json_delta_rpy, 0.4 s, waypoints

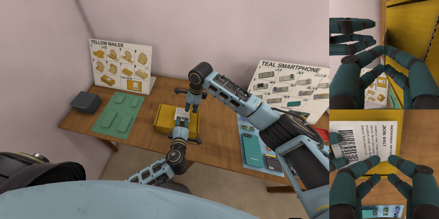R 507 -40 123, 3 0 -100, 100 1 3, 11, tips 18 -14 131, 19 14 131, -19 14 131, -19 -14 131. L 432 -8 108, 95 1 -31, -31 -1 -95, 0, tips 19 5 130, 19 -6 131, -19 -6 130, -19 6 130. Base. Head 12 55. Camera 124 15 629, 56 12 -82, 21 -98 0

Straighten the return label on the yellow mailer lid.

{"right": {"position": {"x": -4.9, "y": 35.4, "z": -37.5}, "rotation": {"roll": 0.1, "pitch": -0.2, "yaw": 0.1}, "thumb": {"thumb_x": 0.0, "thumb_y": 0.7, "thumb_z": -0.5}, "index": {"index_x": 0.0, "index_y": -0.3, "index_z": 0.1}, "middle": {"middle_x": 0.0, "middle_y": -0.3, "middle_z": -0.4}, "ring": {"ring_x": 0.0, "ring_y": -0.5, "ring_z": -0.2}}, "left": {"position": {"x": -3.1, "y": 0.7, "z": -5.7}, "rotation": {"roll": 0.0, "pitch": 2.9, "yaw": 0.1}, "thumb": {"thumb_x": 0.0, "thumb_y": -3.8, "thumb_z": -1.1}, "index": {"index_x": 0.0, "index_y": 7.5, "index_z": -3.5}, "middle": {"middle_x": 0.0, "middle_y": 7.5, "middle_z": -3.5}, "ring": {"ring_x": 0.0, "ring_y": -7.5, "ring_z": -3.5}}, "base": {"forward": -0.1, "left": 0.0, "turn_left": 0.0}}
